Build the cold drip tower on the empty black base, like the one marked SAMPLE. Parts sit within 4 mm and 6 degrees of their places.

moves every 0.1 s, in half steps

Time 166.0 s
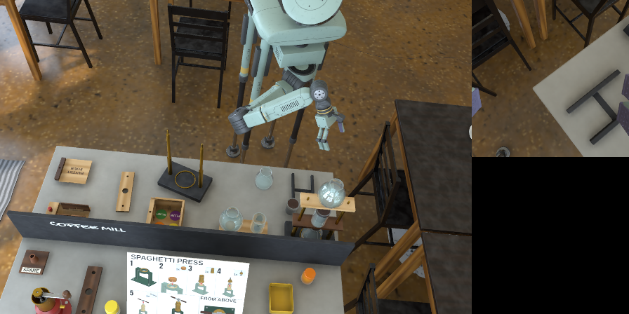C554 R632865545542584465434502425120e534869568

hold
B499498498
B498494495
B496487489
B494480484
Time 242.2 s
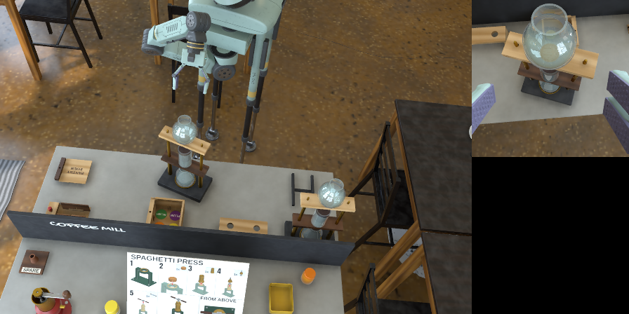C554 R480807551492581443401500515100e437820629

done
